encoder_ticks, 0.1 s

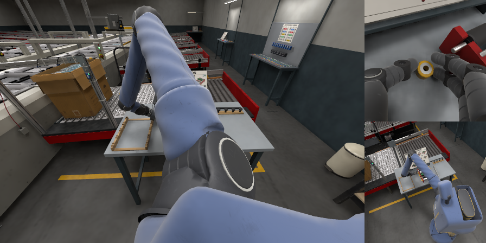R joints -49 132 -9 102 -67 -7 -41, 450 -895 29, -37 -67 -65, -93 30 21, 22, tips 0 -24 177, 15 19 176, -15 24 178. Torso joints 673. Base. Head -74 37. Camera 80 -93 653, 22 -77 -60, -96 -28 0
1486,3551,1946,3213,1282,1970,1580,22,0,-24,177,15,19,176,-15,24,178,673,0,0,2048,1208,2465

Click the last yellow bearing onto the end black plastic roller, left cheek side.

1503,3533,1962,3195,1253,2002,1697,4,0,-12,172,15,13,175,-15,11,175,673,0,0,2048,1209,2465
